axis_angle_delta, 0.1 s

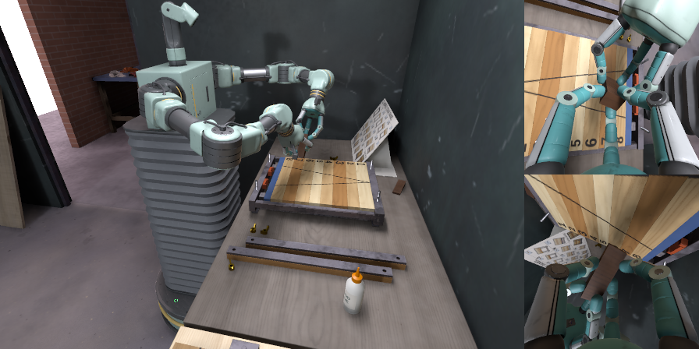R 487 -4 215, 24 67 -71, -95 30 -5, 31, tips 0 -28 147, 18 11 145, -17 12 145. L 507 27 252, -19 -60 -78, -74 -44 52, 22, tips 0 18 146, 16 -9 146, -17 -11 146. Base. Camera 595 -1042 663, -21 85 -48, 97 23 -3

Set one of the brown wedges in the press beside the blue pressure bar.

right position: 0.0 -0.1 0.0; rotation: -0.05 0.39 -0.92 0.2; gripper: 1.6; thumb: 0.0 0.9 -0.3; index: 0.0 -0.4 -0.1; middle: 0.1 -0.5 -0.1
left position: -0.1 0.1 0.1; rotation: 0.00 0.15 -0.99 0.5; gripper: 0.7; thumb: 0.0 -1.3 -0.6; index: -1.5 0.9 -0.8; middle: 1.2 1.0 -0.7
base: 0.0 0.0 0.0
